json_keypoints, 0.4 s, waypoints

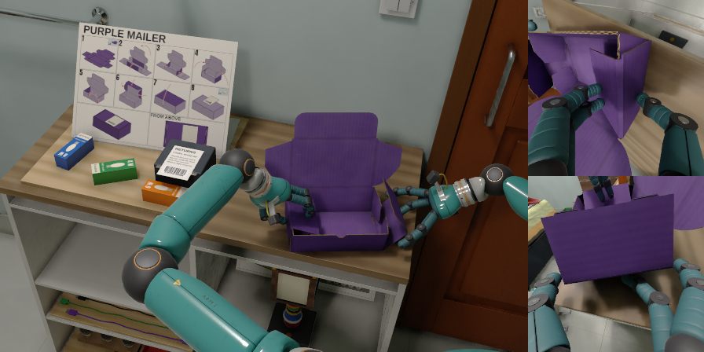R 644 -11 39, -1 85 -53, 100 -3 -7, 117, tips 0 -85 139, 12 84 141, -12 15 149. L 635 221 57, 26 -57 -78, 5 81 -58, 46, tips 0 38 146, 12 -27 147, -12 -24 146. Base. Camera -350 329 995, 76 -2 -64, 0 -100 4
{"right": {"points": [646.1, -113.1, 101.7, 575.9, -9.1, 43.6, 712.8, -13.0, 33.6], "thumb": [0.0, -84.6, 139.0], "index": [11.5, 84.3, 140.8], "middle": [-11.5, 15.4, 149.3]}, "left": {"points": [603.3, 288.9, 150.2, 636.3, 247.4, 37.7, 633.0, 193.8, 75.7], "thumb": [0.0, 37.5, 145.5], "index": [11.5, -27.1, 146.7], "middle": [-11.5, -23.6, 146.2]}, "base": [0.0, 0.0, 0.000]}

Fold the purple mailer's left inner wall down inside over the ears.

{"right": {"points": [647.0, -112.6, 101.6, 581.4, -8.8, 43.2, 709.2, -12.4, 33.8], "thumb": [0.0, -84.6, 138.9], "index": [11.5, 85.1, 140.4], "middle": [-11.5, -3.8, 140.0]}, "left": {"points": [603.7, 287.3, 150.3, 636.3, 246.6, 37.4, 633.2, 192.9, 74.8], "thumb": [0.0, 36.2, 145.4], "index": [11.5, -25.6, 146.9], "middle": [-11.5, -23.9, 146.2]}, "base": [0.0, 0.6, 0.000]}
